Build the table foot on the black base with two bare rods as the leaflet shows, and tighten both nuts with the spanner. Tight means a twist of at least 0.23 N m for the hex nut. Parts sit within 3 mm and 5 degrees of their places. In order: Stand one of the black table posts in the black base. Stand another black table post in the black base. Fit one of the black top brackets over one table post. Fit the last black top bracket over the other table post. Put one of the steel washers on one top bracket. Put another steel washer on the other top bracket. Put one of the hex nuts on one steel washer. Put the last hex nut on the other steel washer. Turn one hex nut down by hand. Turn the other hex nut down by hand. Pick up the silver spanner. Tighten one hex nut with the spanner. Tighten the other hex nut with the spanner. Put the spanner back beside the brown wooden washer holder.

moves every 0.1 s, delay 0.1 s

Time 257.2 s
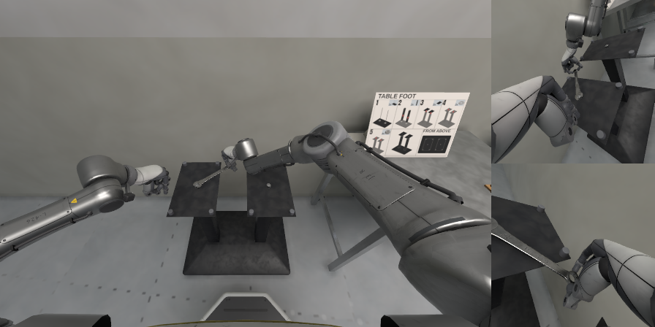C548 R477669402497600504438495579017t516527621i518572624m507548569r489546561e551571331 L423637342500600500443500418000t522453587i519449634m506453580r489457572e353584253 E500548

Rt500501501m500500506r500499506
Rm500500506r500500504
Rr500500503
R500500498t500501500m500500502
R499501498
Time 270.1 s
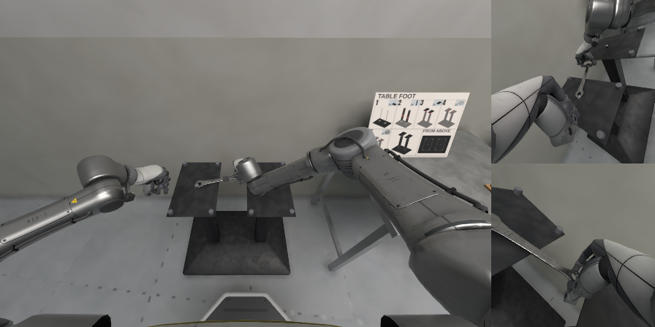C548 R489670385498600506477494597008t517534622i518568623m507548568r489547560e567575330 L423637342500600500443500418000t522453587i519449634m506453580r489457572e353584253 E500548

R499498493500503500500t500518493
R498498494500502500500t500518493
R496497499500498500500t500518494
R494496499t500518493
R494495496500500500500t500518493
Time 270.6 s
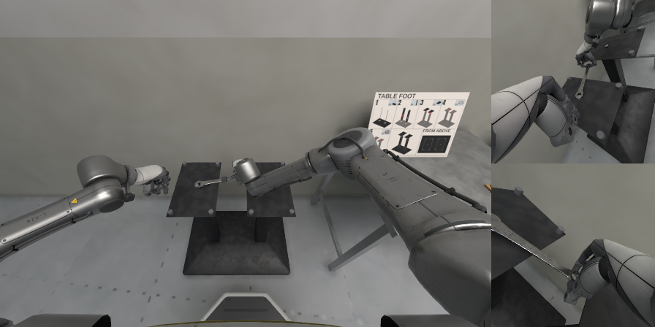C548 R488670384498600505477494597008t517534622i518569623m507548568r489547560e566575330 L423637342500600500443500418000t522453587i519449634m506453580r489457572e352584253 E500548

Rt500518493
R501498498t500518493e498498501
Rt500518493e498498501
Rt500518493
Rt500518493
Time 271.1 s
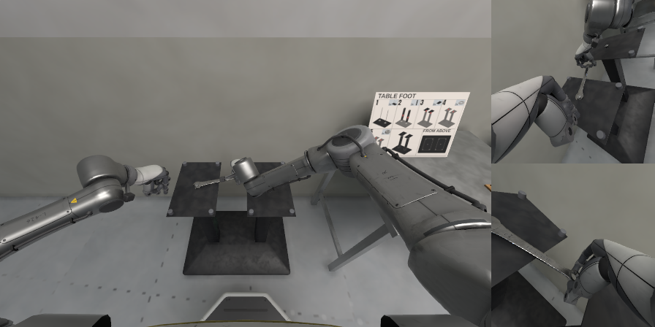C548 R486669383498600505477494597008t517534622i518568623m507548568r489547560e566574331 L423636342500600500443500418000t522453587i519449634m506453580r489457572e352584253 E500548

R502498491500505500500t500518493
R504497481500512500500t500518493
R504498474500516500500t500518493e500507497
R503499471500517500500t500518493e495509497
R501499470500517500500t500518493e492511497
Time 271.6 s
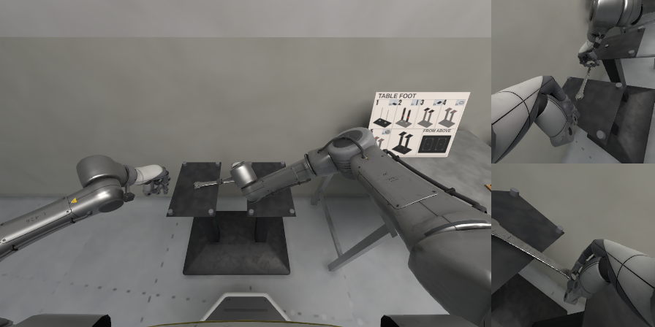C548 R488668377499600506492494599008t517534622i518569623m507548568r489547560e566575330 L423636342500600500443500418000t522453587i519449634m506453580r489457572e352584253 E500548

R499499470500517499500t500518493e489513496
R497499470500517499500t500518493e486514496
R496499470500518499500t500518494e484515495
R494499471500517499500t500518494e482516494
R493499473500516499500t500518494e481515493
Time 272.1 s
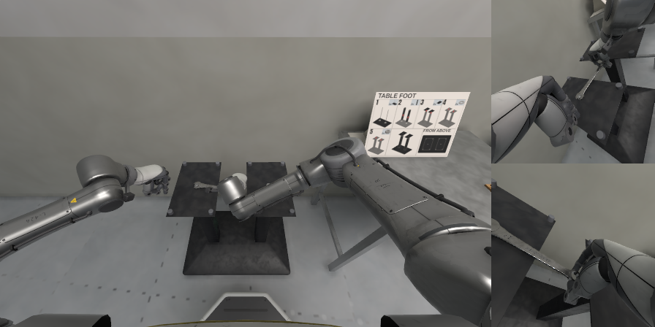C548 R487668362500600506524494597008t517534622i518569623m507548568r489547560e562582328 L423636342500600500443500418000t522453587i519449634m506453580r489457572e352584253 E500548

R494499481500511500500t500518493
R497500490t500518493
Rt500518493
Rt500518493
Rt500518493
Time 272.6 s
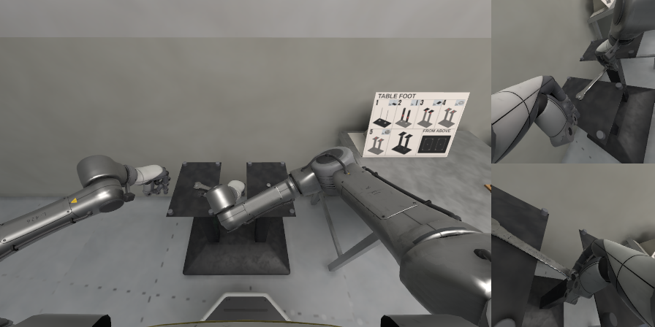C548 R485669355501600506539494592008t517535622i518569623m507548568r489547560e557587326 L423637342500600500443500418000t522453587i519449634m506453580r489457572e353584253 E500548

R502498500500499500500t500518493
R504497503500497500500t500518493
R509497504501497500500t500518493
R513497501t500518493
R517493501500498500500t500518493
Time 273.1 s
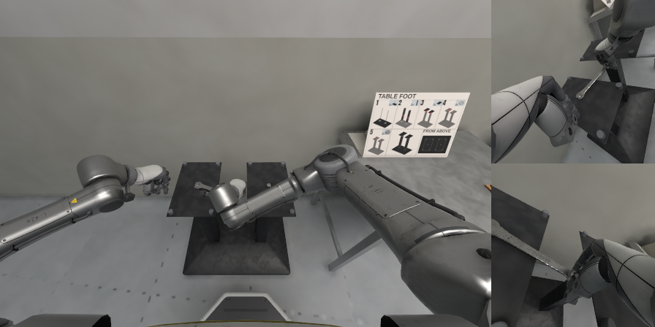C548 R488668356501600507535493593008t517534622i518569623m507548568r489547560e560585326 L423637342500600500443500418000t522453587i519449634m506453580r489457572e353584253 E500548

R517486504499497500500t500518493
R512477511499494500500t500518493e515477509
R503468518499490500500t500518493e511470511
R495463525500486500500t500518493e508466511
R492463529500482500500t499518493e507464510
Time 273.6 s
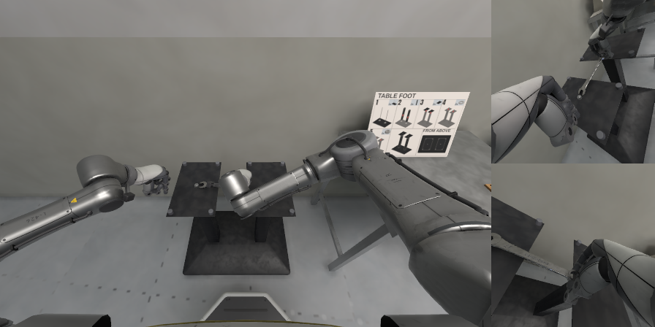C548 R492657362501600505524495597008t517534622i518569623m507548568r489547560e568576330 L423636342500600500443500418000t522453587i519449634m506453580r489457572e352584254 E500548

R490465530500481500500t499518493e507467508
R487467529500480500500t499518493e503469507
R482469526500480501500t499518493e498473506
R479470524500480501500t499518493e495474505
R474471519500480501500t499518493
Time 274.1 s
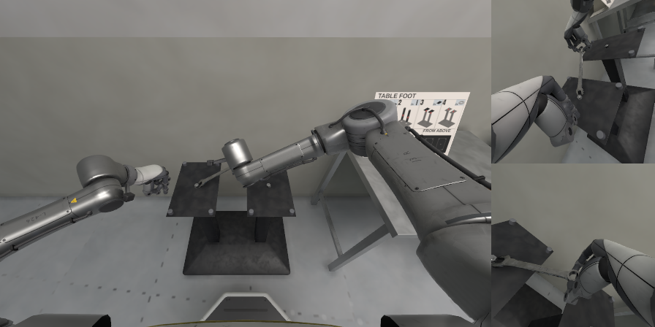C548 R483640377500600505487495599008t517534622i518569623m507548568r489547560e569558334 L423636342500600500443500418000t522453587i519449634m506453580r489457572e352584253 E500548

R471472515500480501500t499518494
R467473509500479501500t499518494
R464474504501479501500t499518493e479480503
R462474497500480502500t499518493
R463473492500482502500t499518493
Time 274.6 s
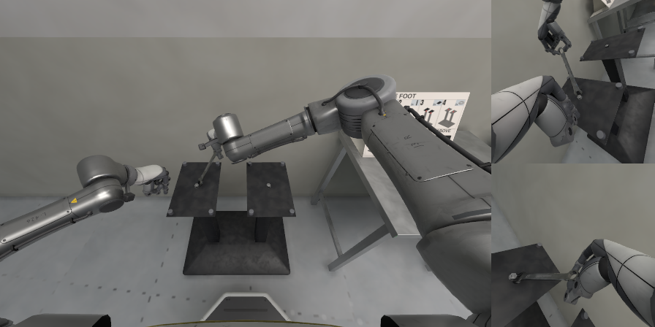C548 R466626383498600505451495587007t517534622i518568623m507548568r489547560e562547336 L423637342500600500443500418000t522453587i519449634m506453580r489457572e353584253 E500548

R476469489500486501500t499518493
R493464489500490501500t499518493e500470499
R516472493500494501500t499518493
R538487499t499518493
R550497503t499518493
